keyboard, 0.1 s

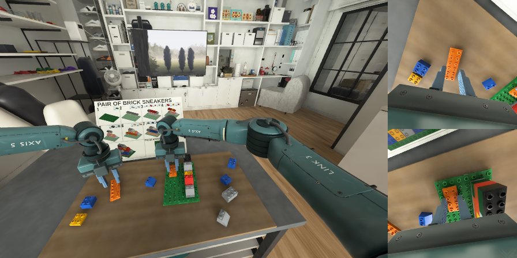R -91 425 398, 0 100 0, 99 0 12, 25. L -303 406 315, 0 100 1, 89 0 46, 30. Base. Camera 463, 0 50 86, 100 0 0

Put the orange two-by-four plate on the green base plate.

R> a1 s1 x24
